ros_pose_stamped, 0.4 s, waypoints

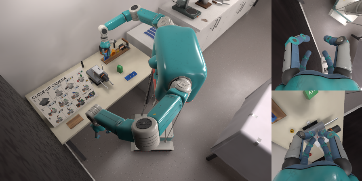R 480 -338 1026, -6 32 -94, 40 87 27, 14, tips 0 -14 123, 13 0 123, 0 14 123, -14 0 123. L 440 373 1132, 0 0 -100, -29 -96 0, 53, tips 0 33 123, 33 0 123, 0 -33 123, -33 0 123. Base. Camera 289 725 2064, -4 -56 -83, -100 1 4
right_pose: {position: {x: 0.4801, y: -0.3382, z: 1.0260}, orientation: {x: -0.198, y: -0.966, z: -0.154, w: 0.062}}
right_gripper: {position: 0.0143}
right_thumb: {thumb_x: 0.0000, thumb_y: -0.0140, thumb_z: 0.1235}
right_index: {index_x: 0.0135, index_y: 0.0000, index_z: 0.1232}
right_middle: {middle_x: 0.0000, middle_y: 0.0137, middle_z: 0.1230}
right_ring: {ring_x: -0.0137, ring_y: 0.0000, ring_z: 0.1230}
left_pose: {position: {x: 0.4401, y: 0.3728, z: 1.1325}, orientation: {x: -0.989, y: 0.149, z: 0.002, w: 0.001}}
left_gripper: {position: 0.0531}
left_thumb: {thumb_x: 0.0000, thumb_y: 0.0331, thumb_z: 0.1229}
left_index: {index_x: 0.0327, index_y: 0.0000, index_z: 0.1228}
left_middle: {middle_x: 0.0000, middle_y: -0.0334, middle_z: 0.1232}
left_ring: {ring_x: -0.0330, ring_y: 0.0000, ring_z: 0.1228}
base: {forward: 0.0000, left: 0.0000, turn_left: 0.000}

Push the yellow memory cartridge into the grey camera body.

right_pose: {position: {x: 0.4366, y: -0.4823, z: 0.9898}, orientation: {x: -0.080, y: -0.995, z: -0.057, w: 0.031}}
right_gripper: {position: 0.0145}
right_thumb: {thumb_x: 0.0000, thumb_y: -0.0138, thumb_z: 0.1234}
right_index: {index_x: 0.0132, index_y: 0.0000, index_z: 0.1235}
right_middle: {middle_x: 0.0000, middle_y: 0.0140, middle_z: 0.1232}
right_ring: {ring_x: -0.0141, ring_y: 0.0000, ring_z: 0.1233}
left_pose: {position: {x: 0.4402, y: 0.3729, z: 1.1325}, orientation: {x: -0.989, y: 0.149, z: 0.002, w: 0.001}}
left_gripper: {position: 0.0530}
left_index: {index_x: 0.0323, index_y: 0.0000, index_z: 0.1229}
left_middle: {middle_x: 0.0000, middle_y: -0.0333, middle_z: 0.1232}
left_ring: {ring_x: -0.0329, ring_y: 0.0000, ring_z: 0.1228}
